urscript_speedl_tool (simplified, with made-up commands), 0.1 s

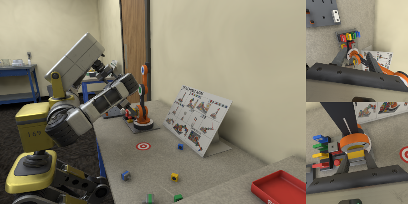R -127 384 1042, 58 78 25, 40 0 -91, 42. L -256 222 1163, 59 77 25, 80 -61 -1, 60. Base. Camera 1242, 0 29 96, 100 1 0

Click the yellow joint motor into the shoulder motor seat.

right: speedl(in_tool([0.019, -0.001, 0.016, 0.00, 0.00, 0.00]), a=5)
right: rq_move(252)
left: speedl(in_tool([0.000, 0.000, 0.000, 0.00, 0.00, 0.00]), a=5)
left: rq_move(116)
set_base([0.000, 0.000, 0.00])
